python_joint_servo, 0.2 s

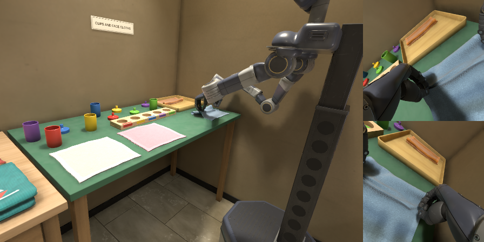R joints 16 30 -11 84 10 -78 -2, 582 -239 48, -4 5 -100, 100 0 -4, 4, tips 15 38 124, 21 56 125, 4 56 125, -13 57 122, -28 58 109. L joints 6 61 -77 69 29 -72 66, 583 -37 50, -4 -4 -100, -100 0 4, 1, tips 16 -39 125, 22 -55 125, 4 -54 125, -13 -49 122, -27 -51 110. Torso joints 575. Base. Camera -140 1089 417, 59 -74 -33, -77 -64 7
right.servo_j([0.271, 0.515, -0.193, 1.466, 0.178, -1.361, -0.038])
right.gripper.move(0.004)
right.move_thumb(0.015, 0.038, 0.124)
right.move_index(0.021, 0.056, 0.125)
right.move_middle(0.004, 0.056, 0.125)
right.move_ring(-0.013, 0.057, 0.122)
right.move_little(-0.028, 0.058, 0.109)
left.servo_j([0.100, 1.072, -1.350, 1.205, 0.501, -1.255, 1.146])
left.gripper.move(0.001)
left.move_thumb(0.016, -0.039, 0.125)
left.move_index(0.022, -0.055, 0.125)
left.move_middle(0.004, -0.054, 0.125)
left.move_ring(-0.013, -0.049, 0.122)
left.move_little(-0.027, -0.051, 0.110)
torso.move(0.575)
base.move(0.000, 0.000, 0.000)

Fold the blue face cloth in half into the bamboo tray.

right.gripper.move(0.008)
right.move_thumb(0.015, 0.033, 0.124)
right.move_index(0.021, 0.061, 0.125)
right.move_middle(0.004, 0.061, 0.125)
right.move_ring(-0.013, 0.061, 0.122)
right.move_little(-0.028, 0.063, 0.109)
left.servo_j([0.100, 1.072, -1.350, 1.204, 0.501, -1.254, 1.146])
left.gripper.move(0.000)
left.move_thumb(0.015, -0.040, 0.124)
left.move_index(0.021, -0.055, 0.126)
left.move_middle(0.004, -0.055, 0.125)
left.move_ring(-0.013, -0.050, 0.122)
left.move_little(-0.028, -0.052, 0.110)
